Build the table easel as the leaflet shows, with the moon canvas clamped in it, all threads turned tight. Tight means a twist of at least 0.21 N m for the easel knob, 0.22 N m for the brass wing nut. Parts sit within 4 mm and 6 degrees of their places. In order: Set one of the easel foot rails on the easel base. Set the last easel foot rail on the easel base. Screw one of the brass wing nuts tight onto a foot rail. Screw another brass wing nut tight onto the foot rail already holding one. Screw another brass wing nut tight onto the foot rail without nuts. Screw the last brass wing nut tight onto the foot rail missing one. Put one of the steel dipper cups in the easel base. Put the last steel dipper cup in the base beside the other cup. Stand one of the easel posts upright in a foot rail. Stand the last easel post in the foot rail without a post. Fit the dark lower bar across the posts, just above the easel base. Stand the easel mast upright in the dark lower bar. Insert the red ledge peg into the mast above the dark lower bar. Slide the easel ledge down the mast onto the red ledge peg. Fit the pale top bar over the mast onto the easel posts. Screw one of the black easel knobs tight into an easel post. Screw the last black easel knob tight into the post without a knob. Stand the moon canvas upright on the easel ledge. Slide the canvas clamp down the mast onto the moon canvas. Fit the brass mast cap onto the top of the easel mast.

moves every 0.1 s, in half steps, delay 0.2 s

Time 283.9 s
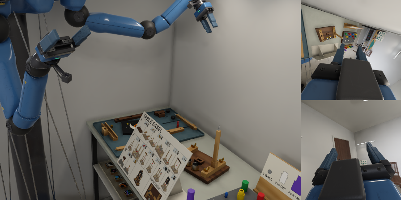C522 R453531462563441449437500423094e382632520 L585561651540572443540430441040e501566661

hold
hold
hold
R501502498 L501502498
R499506502e500508500 L499506502e500508500
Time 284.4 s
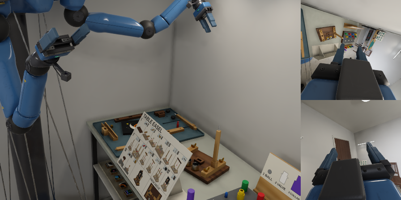C522 R452530464563441449437500423094e382632521 L584561653540571442540430441040e500566662

R497516503e501518498 L497516503e500518500
R497526501e501528498 L498526504e500528500
R500534500e501536498 L500534500e500534500
R501542498e499540502 L501542498e500542500
R501550498e493544506 L501550498e498548499
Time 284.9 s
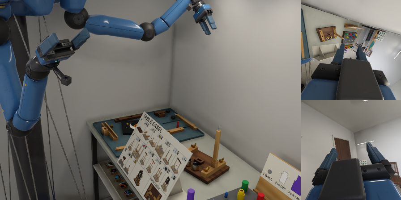C522 R452533463563441449437500423094e382636521 L584564652540571443540430441040e500570662

R500550500e492544508 L501550498e498548499
R499544502e497542503 L498544499e500544500
R499540502e500540500 L497538501e500540500
R500540500e500540500 L499538502e500540500
R500538500e503540499 L500538500e500538500
